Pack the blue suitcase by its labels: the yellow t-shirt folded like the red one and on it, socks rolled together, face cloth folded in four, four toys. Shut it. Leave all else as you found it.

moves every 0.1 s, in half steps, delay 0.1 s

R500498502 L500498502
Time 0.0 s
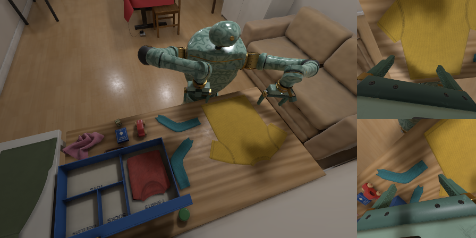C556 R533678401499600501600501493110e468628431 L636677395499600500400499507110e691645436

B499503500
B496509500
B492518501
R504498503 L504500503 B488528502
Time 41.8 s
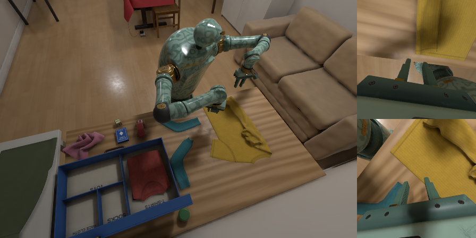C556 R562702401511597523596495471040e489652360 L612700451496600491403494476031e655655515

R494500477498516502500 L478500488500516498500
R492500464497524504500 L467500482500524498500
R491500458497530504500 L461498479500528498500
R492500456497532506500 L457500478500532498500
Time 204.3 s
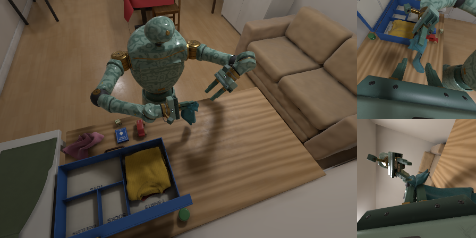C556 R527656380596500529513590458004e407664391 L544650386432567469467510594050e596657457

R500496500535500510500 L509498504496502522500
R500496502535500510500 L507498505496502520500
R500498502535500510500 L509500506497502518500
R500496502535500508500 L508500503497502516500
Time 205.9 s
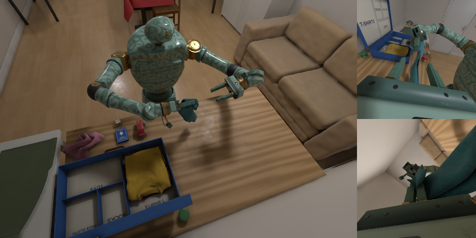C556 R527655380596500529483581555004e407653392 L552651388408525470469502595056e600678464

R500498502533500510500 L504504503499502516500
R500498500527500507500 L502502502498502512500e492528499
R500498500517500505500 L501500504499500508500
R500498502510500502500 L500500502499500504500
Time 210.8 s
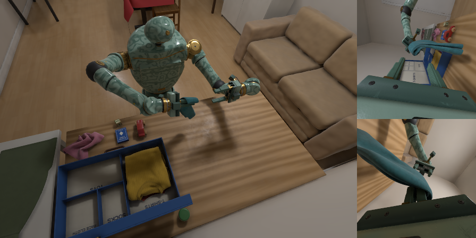C556 R526654380594518529497420559004e414629400 L552654388405503470506600493059e580702451

hold
R500498500508502501500 L498500502492500497500
R500498500516502503500 L496500501483502495500
R500498502524504504500 L492498501475502493500
R500500502527504507500e501506496 L492498501469500492500
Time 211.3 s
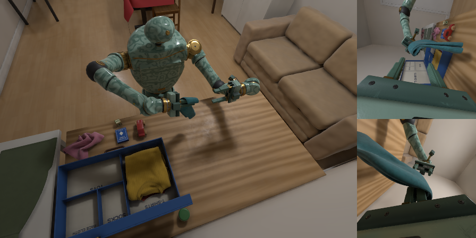C556 R526654380594517529498417556004e414629400 L552654388405504470507599489059e580702450

R500500502531504508500 L492498501465500492500
R498498502531504506500 L492500499465500490500
R500496502531504506500 L490500500465502490500
R500498502531504508500 L492498501465502490500
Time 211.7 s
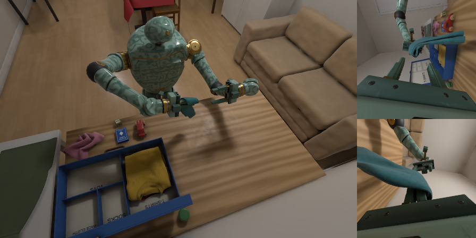C556 R526654380594516530504407536004e415629400 L550654387405503470514592464059e576703448

R500500502531504508500 L492498501467502492500e474504485
R500500502531504506500 L492500499467500492500
R500498502531504506500 L490500498465500490500
R500498502531504508500 L492498501465500490500
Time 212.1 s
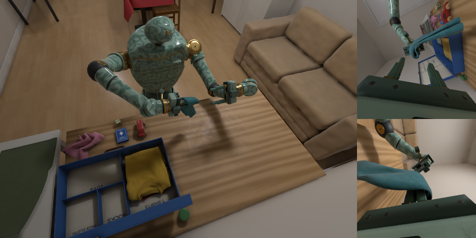C556 R527654380594514531510401513004e416628400 L548654387405502470520579442059e571704445

R500498502529504507500 L491498503467502492500
R500498502530504505500 L492500501467502492500
R500500502531504506500 L490500498467502490500
R500500502531504508500 L492498501465500490500
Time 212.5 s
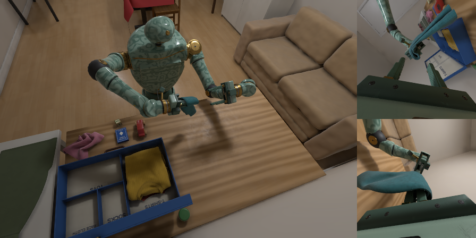C556 R527654380594512531516402491004e417627401 L547654387405501470525561425059e567705443

R500498502531504508500 L492498501465500492500
R500498502531504506500 L492500501465500492500
R500498502531504506500 L490500498467502490500
R500498502531504508500 L490498498467502490500e478496488
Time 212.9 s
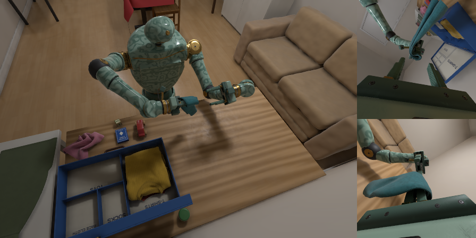C556 R527654380594511531520406471004e417627401 L545654386405501470528541413059e563705442

R500498502531504508500 L492498501467500490500e476496487
R500500502531504506500e507492505 L492498501465500490500
R499498504531504506500e520476516 L492500501465502492500
R499498504529504507500e530466524 L492500501467502492500
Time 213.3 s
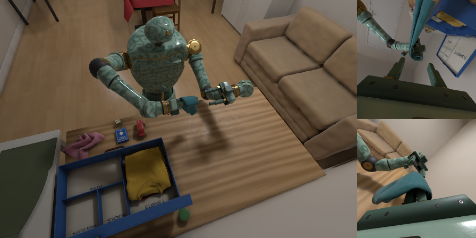C556 R527654380595508530524418447004e419625402 L543654386405501470530513405059e558704439

R499498504520504504500e527474519 L494498501475500493500
R500500502512502502500 L496498501483500495500
L498498502491500496500
R500500502
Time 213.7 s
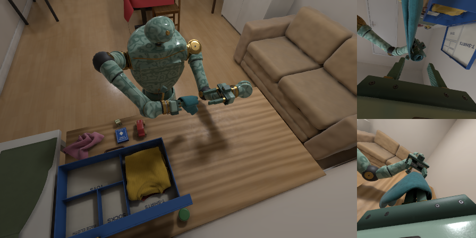C556 R526654380595507529525429435004e423620406 L542654386404500470529493405059e555704438

L500498502
hold
hold
hold
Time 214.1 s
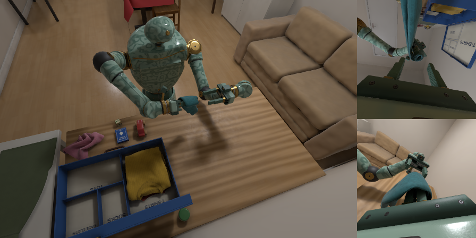C556 R526655381595507529525429434004e424620406 L542654386404500470529491405059e555704438

hold
hold
hold
hold
